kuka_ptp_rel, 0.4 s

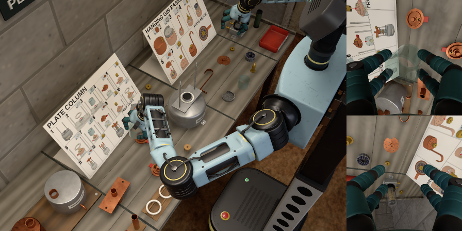R joints 45 77 -50 119 64 -79 21, 469 -351 244, 32 -9 -94, 90 34 27, 58, tips 19 -37 131, 19 37 131, -19 37 131, -19 -37 131. L joints 63 62 -78 107 58 -69 51, 522 282 182, 35 3 -93, -93 -3 -35, 39, tips 19 28 130, 19 -27 130, -19 -28 131, -19 29 131. Torso joints 774. Base. Camera -19 843 1358, 32 -48 -82, -83 -56 0

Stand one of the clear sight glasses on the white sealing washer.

R: GRIP(58.1)
L: PTP_REL {A1 7.94, A2 -7.83, A3 3.87, A4 5.65, A5 6.70, A6 -11.80, A7 -0.39}
L: GRIP(24.6)
